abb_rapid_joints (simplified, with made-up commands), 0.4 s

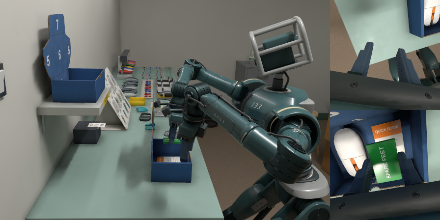R joints 112 23 -101 106 -79 82 -99, 425 -45 114, 14 0 -99, -1 -100 0, 44. L joints 106 66 -80 114 112 -96 27, 394 246 193, 9 -24 -97, -44 -88 18, 40. Torso joints 268. Base. Camera 508 1185 627, -4 -95 -30, -100 4 2
T_ROB_R: MoveAbsJ [112.0,23.5,-100.8,105.8,-78.9,81.8,-99.0], v10, fine, tool0;
T_ROB_R: g_MoveTo 43.8;
T_ROB_L: MoveAbsJ [106.3,66.0,-79.9,113.9,111.8,-95.6,27.3], v10, fine, tool0;
T_ROB_L: g_MoveTo 39.9;
Set_torso [268.3];
Set_base [0.0,0.0,0.0];

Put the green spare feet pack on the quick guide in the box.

T_ROB_R: MoveAbsJ [105.6,22.3,-107.6,106.8,-87.4,74.1,-96.2], v200, fine, tool0;
T_ROB_R: g_MoveTo 40.7;
Set_base [0.0,0.1,0.0];
